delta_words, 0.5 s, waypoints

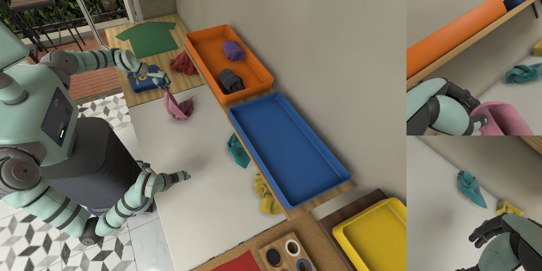R -100 793 249, -6 99 16, 94 0 33, 44, tips 12 11 105, 18 68 106, 3 68 106. L -173 672 653, 30 93 -20, -94 24 -25, 0, tips 16 -36 103, 19 -48 106, 4 -43 104. Base. Camera 1696, 1 86 51, 100 -1 0

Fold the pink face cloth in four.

R right 0 tipaway 0t500500500i500500500m500499500 L left 6 up 66 near 61 tipaway 2 cw 5 tipleft 2t498483492i498515494m500503499 B500500500
